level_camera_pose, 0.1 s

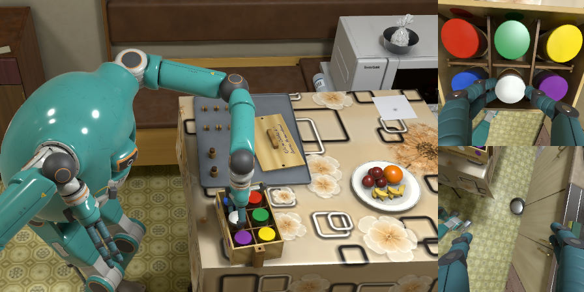R -227 1158 858, 37 92 -14, 36 -28 -89, 126, tips 0 -75 146, 12 74 147, -12 74 147. L 103 1407 1146, 0 100 -1, 22 -1 -98, 43, tips 0 30 145, 12 -30 146, -12 -29 147. Base. Camera 2241, 2 70 72, 100 -3 0
R443789465537592486536472411126t500500500i500500500m500500500 L526852536500600499522499402043t500500500i500500500m500500500 B500500500

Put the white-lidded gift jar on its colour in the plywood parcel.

L526852536500600499522499402029t500493499i500506499m500506499
